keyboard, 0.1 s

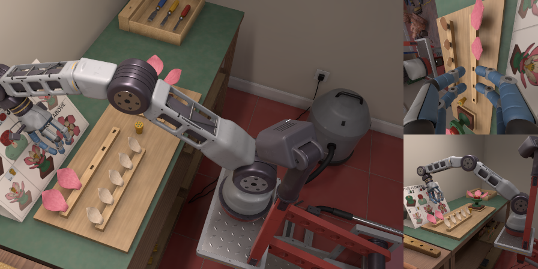R -338 983 715, 53 83 -18, -78 56 26, 17, tips 18 -17 147, 18 16 147, -18 16 146, -18 -16 146. Base. Camera 1147, 7 78 62, 100 -9 0

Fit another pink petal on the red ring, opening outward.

> a4 f8 s10
